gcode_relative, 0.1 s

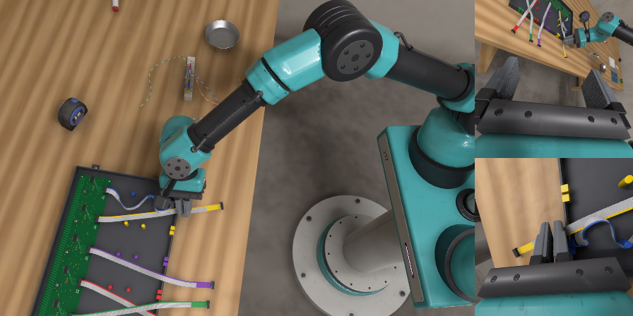R 712 -23 32, -2 58 -82, 96 -20 -17, 5. L 460 312 271, 77 -47 -44, -22 -83 52, 94. Camera 712 246 1010, -13 -37 -92, -99 8 10

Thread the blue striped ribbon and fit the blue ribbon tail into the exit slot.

T1 G91 G1 X-1.3 Y0.1 Z-2.2 A-0.7 B-3.0 C0.1 S3.9
